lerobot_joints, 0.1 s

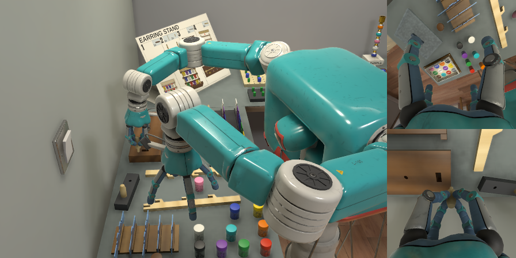R joints 64 65 -58 98 80 -87 15, 504 -334 91, 10 -2 -99, 86 50 8, 11, tips 0 -13 122, 12 0 123, 0 12 123, -13 0 123. L joints 97 46 -69 95 -77 97 -18, 456 120 238, 0 0 -100, 1 -100 0, 126, tips 0 73 123, 73 0 123, 0 -73 123, -73 0 123. Torso joints 403. Base. Camera 592 752 812, -21 -82 -54, -96 27 -3
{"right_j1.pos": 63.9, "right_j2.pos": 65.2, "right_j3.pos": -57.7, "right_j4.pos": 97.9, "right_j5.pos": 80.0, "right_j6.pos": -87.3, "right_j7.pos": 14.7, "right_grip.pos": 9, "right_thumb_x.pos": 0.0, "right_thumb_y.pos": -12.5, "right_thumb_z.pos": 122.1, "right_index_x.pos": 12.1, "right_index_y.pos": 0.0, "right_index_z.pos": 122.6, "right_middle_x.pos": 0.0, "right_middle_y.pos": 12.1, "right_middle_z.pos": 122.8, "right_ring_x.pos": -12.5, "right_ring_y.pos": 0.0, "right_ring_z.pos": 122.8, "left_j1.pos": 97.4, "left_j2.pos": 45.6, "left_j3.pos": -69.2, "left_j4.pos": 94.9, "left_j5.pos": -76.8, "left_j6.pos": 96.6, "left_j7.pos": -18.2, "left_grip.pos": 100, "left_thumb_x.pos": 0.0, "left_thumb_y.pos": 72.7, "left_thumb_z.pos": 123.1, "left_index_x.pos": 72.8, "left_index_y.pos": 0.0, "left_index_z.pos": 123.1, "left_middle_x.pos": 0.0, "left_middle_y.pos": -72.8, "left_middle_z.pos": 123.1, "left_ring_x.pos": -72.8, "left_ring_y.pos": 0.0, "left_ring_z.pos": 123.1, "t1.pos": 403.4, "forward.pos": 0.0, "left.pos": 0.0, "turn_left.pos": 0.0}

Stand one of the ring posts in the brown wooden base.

{"right_j1.pos": 60.0, "right_j2.pos": 72.4, "right_j3.pos": -55.8, "right_j4.pos": 99.7, "right_j5.pos": 82.8, "right_j6.pos": -85.8, "right_j7.pos": 9.3, "right_grip.pos": 0, "right_thumb_x.pos": 0.0, "right_thumb_y.pos": 9.4, "right_thumb_z.pos": 106.9, "right_index_x.pos": -21.3, "right_index_y.pos": 0.0, "right_index_z.pos": 96.3, "right_middle_x.pos": 0.0, "right_middle_y.pos": -21.7, "right_middle_z.pos": 95.6, "right_ring_x.pos": 21.5, "right_ring_y.pos": 0.0, "right_ring_z.pos": 96.2, "left_j1.pos": 97.4, "left_j2.pos": 45.6, "left_j3.pos": -69.2, "left_j4.pos": 94.9, "left_j5.pos": -76.8, "left_j6.pos": 96.6, "left_j7.pos": -18.2, "left_grip.pos": 100, "left_thumb_x.pos": 0.0, "left_thumb_y.pos": 72.7, "left_thumb_z.pos": 123.1, "left_index_x.pos": 72.8, "left_index_y.pos": 0.0, "left_index_z.pos": 123.1, "left_middle_x.pos": 0.0, "left_middle_y.pos": -72.8, "left_middle_z.pos": 123.1, "left_ring_x.pos": -72.8, "left_ring_y.pos": 0.0, "left_ring_z.pos": 123.1, "t1.pos": 403.4, "forward.pos": 0.0, "left.pos": 0.0, "turn_left.pos": 0.0}
